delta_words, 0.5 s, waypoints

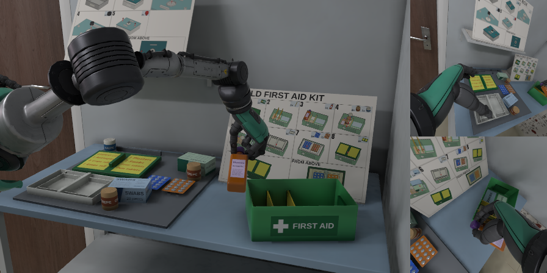R 83 337 964, -34 88 33, 94 35 2, 17, tips 14 31 123, 23 64 125, 6 62 125, -10 42 56, -22 41 51. L -569 217 1143, 80 55 -24, -33 7 -94, 96, tips 15 12 123, 21 -106 124, 4 -106 125, -13 -107 122, -28 -104 102. Base. Camera 507, 0 29 96, 100 1 0

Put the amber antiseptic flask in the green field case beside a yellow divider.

R right 50 down 1 near 21 tipaway 8 ccw 4 tipright 2 close 15t505532485i498484494m499483492r500502499l500500500 L down 1
